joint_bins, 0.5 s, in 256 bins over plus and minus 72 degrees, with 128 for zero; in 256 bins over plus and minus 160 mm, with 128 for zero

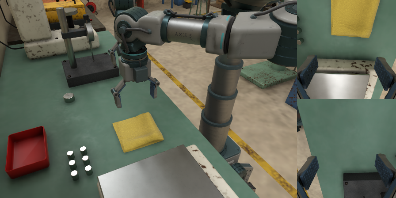R joints 79 23 -88 97 80 -89 -18, 466 -42 191, 0 0 -100, 100 3 0, 96. L joints 78 40 -85 92 80 -87 -37, 524 198 185, 1 0 -100, -100 -2 -1, 96. Torso joints 505. Base. Camera 688 670 560, -32 -74 -60, -92 40 -1

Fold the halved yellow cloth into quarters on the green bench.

done
